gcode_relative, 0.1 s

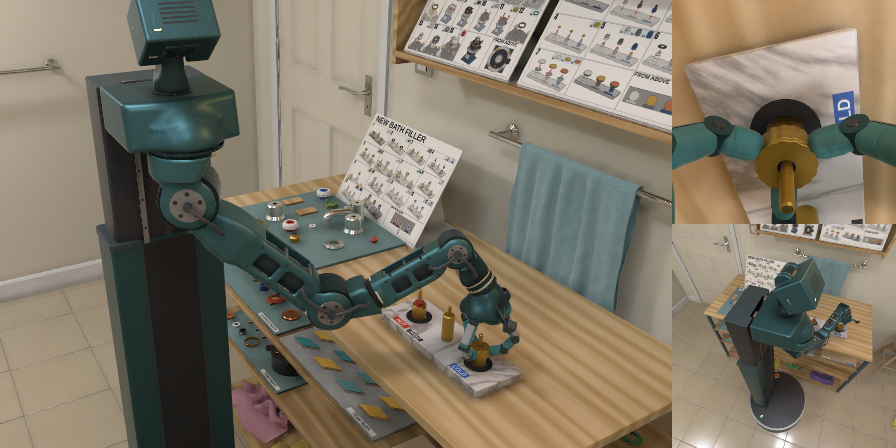R 333 500 49, 0 0 -100, -68 -73 0, 34, tips 0 -24 135, 23 13 135, -21 12 136. Base. Camera 1197 -385 899, -77 48 -42, 52 85 1

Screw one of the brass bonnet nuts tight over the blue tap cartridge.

G91 G1 X-0.7 Y-0.2 Z-0.1 A0.0 B0.0 C-11.8 S19.1
M100 (thumb) 0.0 2.0 -2.0
M100 (index) -2.0 -2.0 -3.0
M100 (middle) 2.0 -1.0 -3.0
